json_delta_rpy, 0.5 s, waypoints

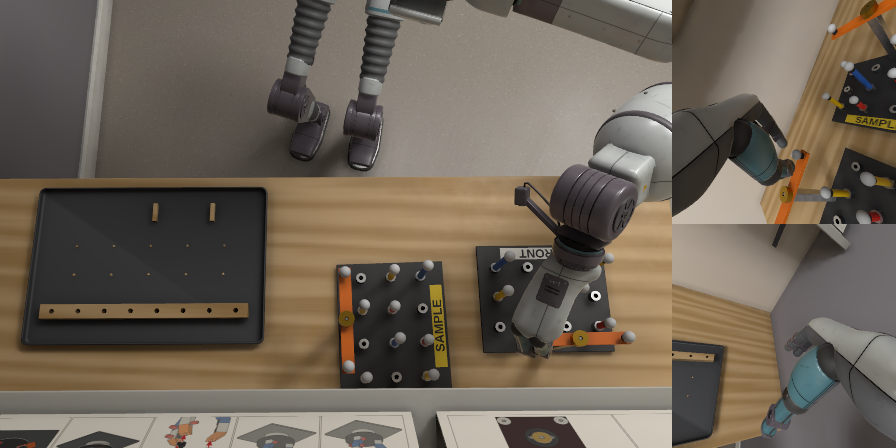R 735 -474 316, 0 0 -100, 98 -20 0, 119, tips 21 -14 152, 30 130 154, 6 130 155. L 678 517 196, 20 36 -91, -96 27 -10, 12, tips 21 -35 153, 23 -80 155, 9 -56 80. Camera 854 236 1154, -26 -7 -96, -29 96 0

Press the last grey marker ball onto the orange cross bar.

{"right": {"position": {"x": -0.1, "y": -0.3, "z": 0.0}, "thumb": {"thumb_x": 0.0, "thumb_y": 0.1, "thumb_z": 0.0}, "index": {"index_x": 0.0, "index_y": -0.1, "index_z": 0.0}, "middle": {"middle_x": 0.0, "middle_y": -0.1, "middle_z": 0.0}}, "left": {"position": {"x": -51.1, "y": -45.9, "z": 67.4}, "grip": 0.20, "thumb": {"thumb_x": -0.3, "thumb_y": 7.2, "thumb_z": 0.5}, "index": {"index_x": -1.1, "index_y": -7.6, "index_z": -0.3}, "middle": {"middle_x": -0.5, "middle_y": 1.6, "middle_z": 11.6}}}
